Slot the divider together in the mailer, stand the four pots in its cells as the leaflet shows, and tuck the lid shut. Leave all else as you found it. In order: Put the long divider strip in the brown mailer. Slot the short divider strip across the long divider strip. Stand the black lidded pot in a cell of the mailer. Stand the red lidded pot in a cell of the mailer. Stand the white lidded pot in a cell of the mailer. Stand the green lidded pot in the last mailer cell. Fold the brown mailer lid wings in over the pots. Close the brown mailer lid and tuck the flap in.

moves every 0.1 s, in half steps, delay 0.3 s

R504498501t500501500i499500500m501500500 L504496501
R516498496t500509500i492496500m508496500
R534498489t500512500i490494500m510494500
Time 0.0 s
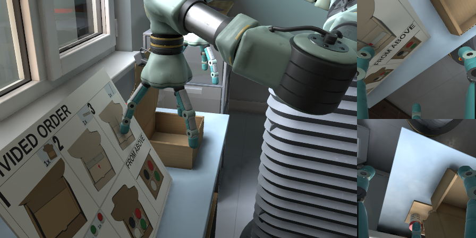C524 R516580516500600500463500407142t500418647i571541647m429541647e555502572 L497577414500600500537500593142t500582647i571459647m429459647e549535370

R549496483t500511500i491494500m509494500 L502498501
R556496479t500507499i491495499m509495499
R547496483t500506500i491495500m509495500
Rt500505500i491495500m509495500
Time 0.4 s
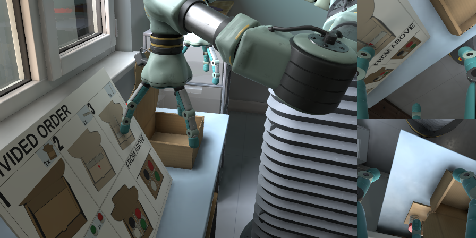C524 R519581515500600500463500407127t500429647i562536647m438536647e555502572 L497577414500600500537500593142t500582647i571459647m429459647e549535370

Rt500506500i490494500m510494500
Rt500507500i490494500m510494500
Rt500508500i490494500m510494500
Rt500508500i490494500m510494500
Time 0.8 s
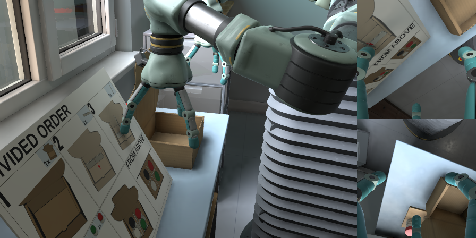C524 R526580512500600500463500407105t500436647i551530647m449530647e556499572 L497577414500600500537500593142t500582647i571459647m429459647e549535370

Rt500508500i490494500m510494500
Rt500508500i490494500m510494500
R504496501t500509500i489494500m511494500
R506496502t500512500i490494500m510494500
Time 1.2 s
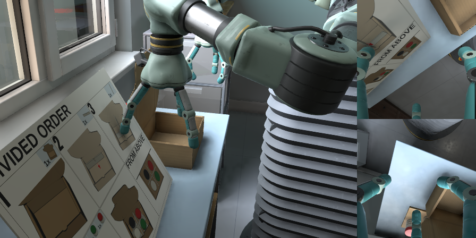C524 R526580512500600500463500407080t500446647i539522647m461522647e556499572 L497577414500600500537500593142t500582647i571459647m429459647e549535370

Rt500512500i495497500m505497500
Rt500512500i496498500m504498500
Rt500503499i498499499m502499499
Rt500507498i489493496m511493496
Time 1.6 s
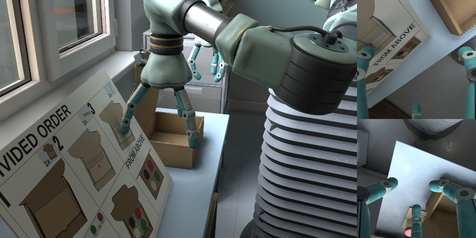C524 R526580512500600500463500407053t500459647i527515647m473515647e556499572 L497577414500600500537500593142t500582647i571459647m429459647e549535370

Rt500505500i499500500m501500500
Rt500503501i502501501m498501501
Ri503502501m497502501 B500501506
Rt500502500i502501500m498501500 B501503517
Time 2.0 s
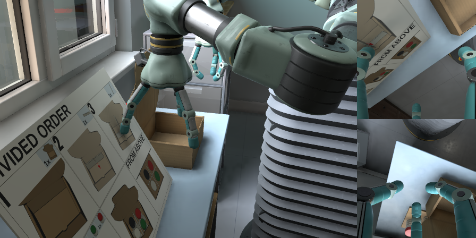C524 R526580512500600500463500407036t500469646i520512645m480512645e556499572 L497577414500600500537500593142t500582647i571459647m429459647e549535370

Rt500502500m499501500 B501506530
B502509542
B502511553
B503513563
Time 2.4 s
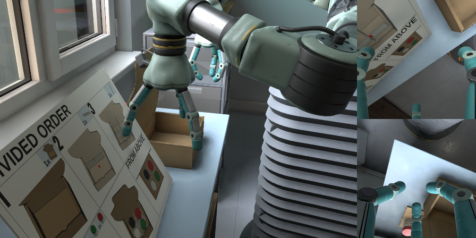C524 R525580509500600500465500406039t500471647i523514646m477514646e554499571 L499577410500600500535500594142t500582647i571459647m429459647e551535369

B502515571
B503516578
B502516582
B503517585
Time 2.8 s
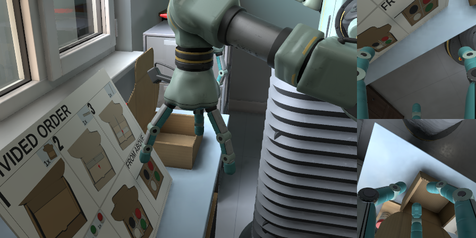C524 R522580489500600500480500402040t500472647i524514646m476514646e542499556 L510577388500600500520500598142t500582647i571459647m429459647e567535356

B503518585
B503517583
B502516579
B502515573
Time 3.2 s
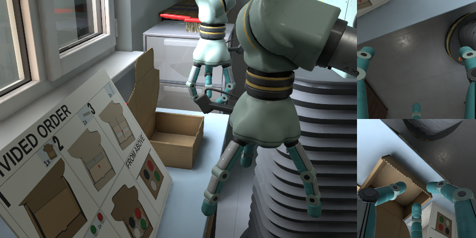C524 R522580460500600500503500400040t500472647i524514646m476514646e528499530 L534577358500600500497500600142t500582647i571459647m429459647e596535340

B502513565
B502511556
B502509545
B502507533
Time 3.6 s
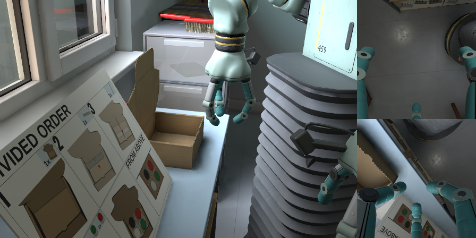C524 R529580432500600500524500403040t500472647i524514646m476514646e519499502 L562577336500600500476500597142t500582647i571459647m429459647e627535331

B501504520
hold
hold
hold
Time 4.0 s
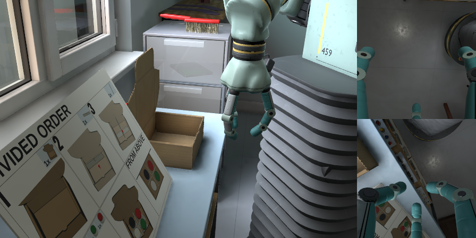C524 R535580418500600500535500406040t500472647i524514646m476514646e517499484 L579577326500600500465500594142t500582647i571459647m429459647e646535329

hold
L502498501
hold
hold
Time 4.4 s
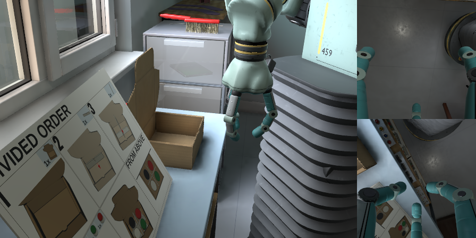C524 R535580418500600500536500407040t500472647i524514646m476514646e516499482 L580577326500600500464500593142t500582647i571459647m429459647e648535329

hold
R488480513500496500500t500501500 L484496520t500494500i495503500m505503500
R472460523500492500500t500505498i495497498m505497498 L463494539t500488500i490506500m511506500
R449432537500486500500t500503500i498499500m502498500 L434494566500502500500t500489500i490506500m510506500
R433414551500482500500t500504499i495497499m505497499 L414490587t500491500i491505500m509505500e398520493
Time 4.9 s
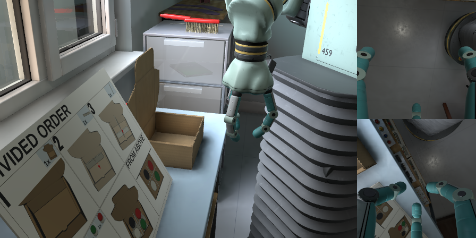C524 R535580418500600500536500407040t500472647i524514646m476514646e517499482 L580577326500600500464500593142t500582647i571459647m429459647e648535329

R418400559500478500500t500510496i489493495m512493495 L400490606500502500500t500494500i491505500m510506500e380504496
R410394565500474500500t500501500i499499500m501499500 L397488615t500495500i491505500m510506500e372490502
R403396567500470500500t500496502i504502502m496502502 L397490622500502500500t500495500i491505500m509505500e368484509
R395404571500470500500 L398492624500502500500t500493500i491505500m510506500e363488518
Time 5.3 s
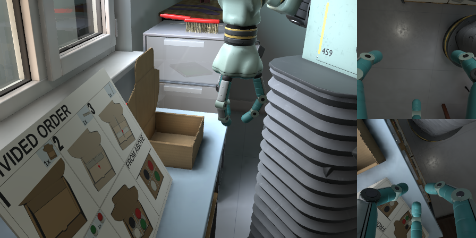C524 R529572422500600500541500409032t500476646i521512645m479512646e515495489 L572577334500600500465500594121t500569647i559466647m441466647e638539328

R387416573500468500500 L396498624499504502500t500492500i491506500m510506500e360488527
R380428575500468500500m498501501 L393502621t500492500i490506500m510506500
R375440576500466500500 L395506613t500492500i490506500m510506500
R371450574500466500500 L400510604500502500500t500492500i490506500m511506500
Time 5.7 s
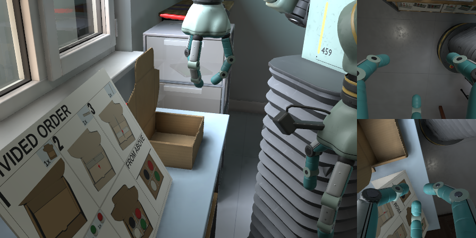C524 R513556432500600500555500416031t500476646i520511646m480511646e513490503 L555576353501600500466500594098t500561647i548472647m453473647e617537329

R369464576499466502500 L418510586t500492500i489506500m511506500
R366478577499464502500 L437508565t500489500i489506500m511506500e421496541
R368500580499464502500 L463504539t500488500i495503500m505503500e455494524
R373522583501464502500 Lt500488500i495503500m504502500
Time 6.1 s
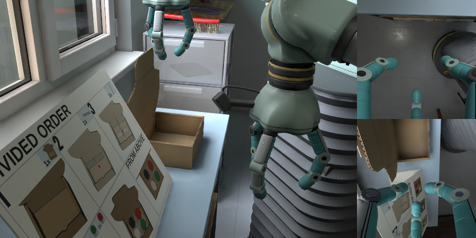C524 R493545444501600500569499428033t500475647i521512646m479512647e511492512 L537577371500600500467500594073t500551647i537479647m465480647e595536335

R384552582501466502500 Lt500487500i496502500
R396574582501466502500 Lt500494498i490506497m509506497
R412598578499468502500 Lt500497500i498501500m501501500
R426614574499468502500 Lt500498500
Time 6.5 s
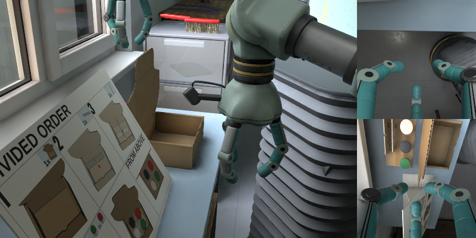C524 R471544456501600499582499443033t500475647i521512646m478512647e508499515 L529578379501600500468501595049t500537647i527484647m474485647e585536340

R437624571499470502500 Li503498501m497498501
R445630565501470502500
R451628560501474502500
R457622554499476502500
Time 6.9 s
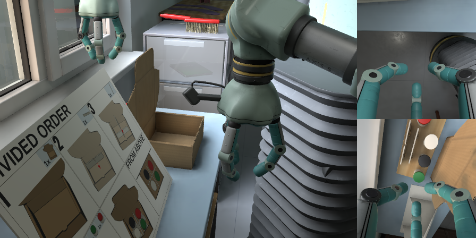C524 R455558469501600499591499460033t500475647i521512646m478512647e504512519 L529578379500600500468500595038t500530647i523487647m477487646e585536340

R468600543499482502500
R481576530500486500500
R491544516
hold
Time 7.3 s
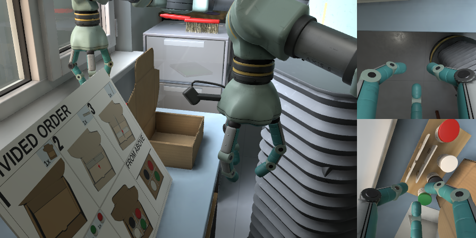C524 R446579479500600500597500474033t500475647i521512646m478512647e502527522 L529578379500600500468500595039t500528647i524486647m476486647e585536340

hold
R504498501499500502500
hold
hold
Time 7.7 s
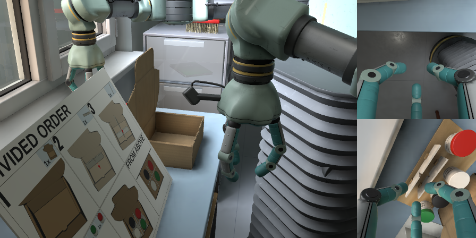C524 R443590483501600500598499480033t500475647i521512646m478512647e502533521 L529578379500600500468500595039t500528647i524486647m476486647e585536340

hold
hold
R504496499
L504494501
